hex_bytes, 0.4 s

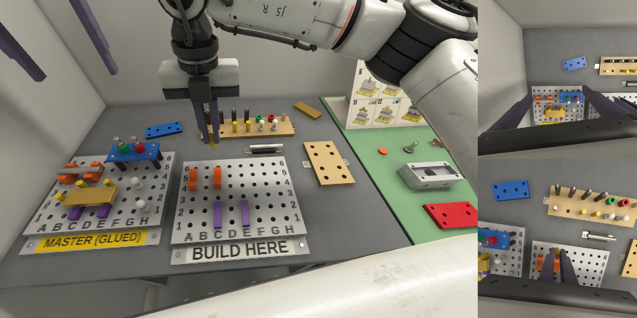R -65 292 302, 0 100 1, 100 0 7, 13. L -333 165 365, 0 100 0, 98 0 21, 128. Base. Head -12 51. Camera 1252, 0 78 63, 100 0 0

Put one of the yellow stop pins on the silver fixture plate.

37F74C85C800800800FFF800800800800800800000800800800800800
